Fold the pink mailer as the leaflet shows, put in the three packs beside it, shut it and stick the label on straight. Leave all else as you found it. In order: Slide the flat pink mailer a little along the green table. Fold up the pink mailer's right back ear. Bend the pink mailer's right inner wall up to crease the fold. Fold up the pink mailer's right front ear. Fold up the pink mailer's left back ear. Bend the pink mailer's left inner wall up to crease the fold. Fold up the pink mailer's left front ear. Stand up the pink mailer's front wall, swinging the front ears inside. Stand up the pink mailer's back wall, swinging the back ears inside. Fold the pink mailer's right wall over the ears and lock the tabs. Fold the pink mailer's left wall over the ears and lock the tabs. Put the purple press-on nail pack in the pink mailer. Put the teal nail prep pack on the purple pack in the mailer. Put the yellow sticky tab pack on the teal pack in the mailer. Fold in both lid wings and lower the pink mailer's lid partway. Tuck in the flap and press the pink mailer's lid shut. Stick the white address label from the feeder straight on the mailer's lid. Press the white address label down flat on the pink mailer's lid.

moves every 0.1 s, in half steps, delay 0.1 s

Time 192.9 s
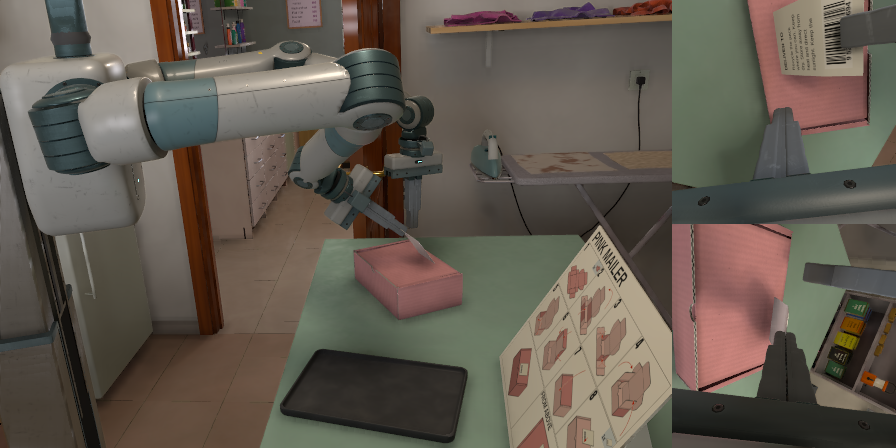C519 R531611555571564528560423523000e509522469 L539617578496600499407496463000e470523617

L539508423e529548394
L529506442499500501500e520538411
L515502467
R499498501
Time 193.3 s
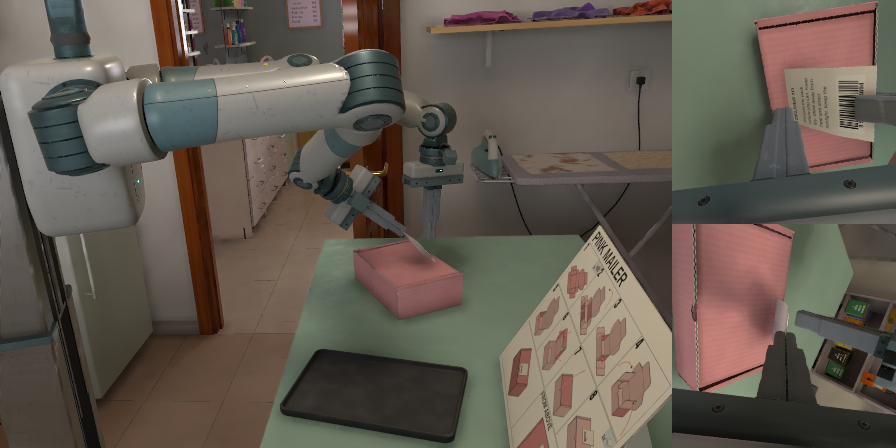C519 R530611555571564528560424523000e509522469 L547619563493600498407493463000e475530599

hold
L496498501
hold
hold
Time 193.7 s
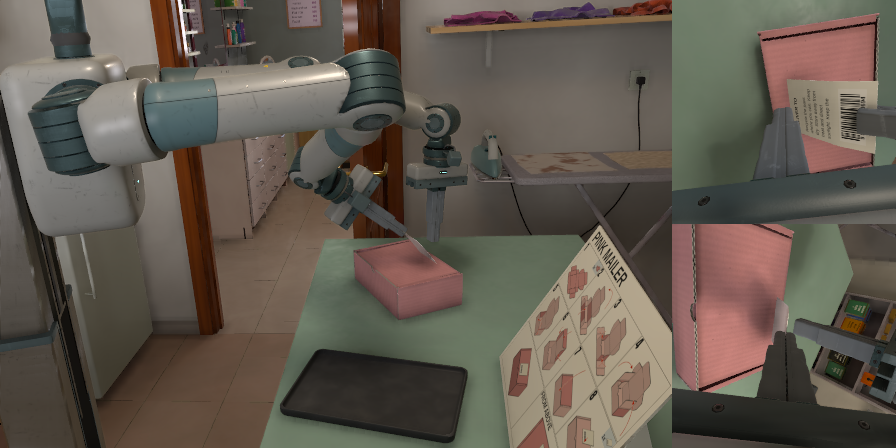C519 R531610555571564528560424523000e509522469 L548619562493600497407493463000e476530596

hold
hold
R499498501 L496496501
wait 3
R494514497 L493502499
R489528494 L490506496
R483538492 L486512494
